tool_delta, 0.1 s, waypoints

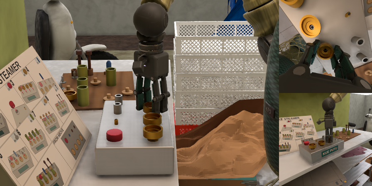R 24 471 1160, 0 100 0, -70 0 71, 46. Camera 581, -1 35 94, 100 2 0

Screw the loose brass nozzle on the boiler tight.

R499499501499500578492
